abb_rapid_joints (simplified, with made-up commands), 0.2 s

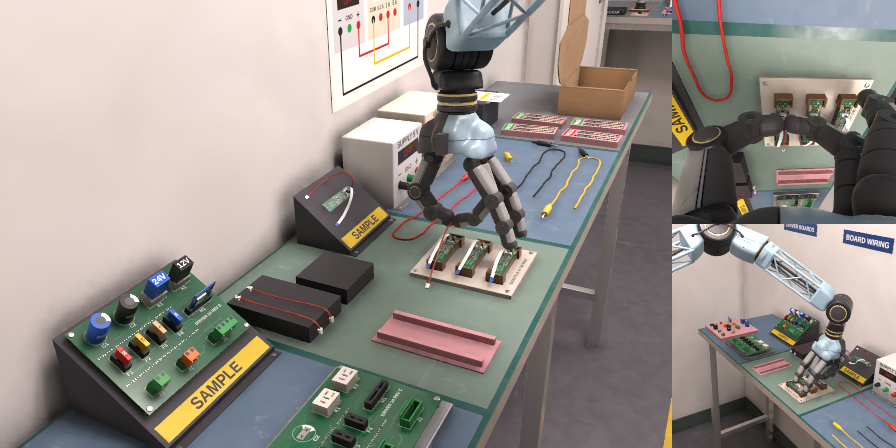R joints -3 66 -42 73 -131 -66 -48, 817 -233 50, -6 14 -99, -100 -1 6, 0, tips 0 -12 158, 30 95 176, 0 9 160, -30 97 176. Torso joints 581. Camera 477 637 507, 49 -75 -44, -85 -52 -5
MoveAbsJ [-3.0,65.9,-41.5,73.3,-130.8,-65.8,-47.9], v10, fine, tool0;
g_MoveTo 0.0;
Set_thumb [0.0,-12.2,158.2];
Set_index [30.3,94.8,175.9];
Set_middle [0.0,9.5,160.4];
Set_ring [-30.3,97.4,175.6];
Set_torso [580.8];

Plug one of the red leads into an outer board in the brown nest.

MoveAbsJ [-3.1,65.9,-41.6,73.4,-130.8,-65.8,-47.9], v10, fine, tool0;
Set_thumb [0.0,-3.5,152.9];
Set_middle [0.0,-4.4,152.2];
Set_ring [-30.3,97.0,175.8];
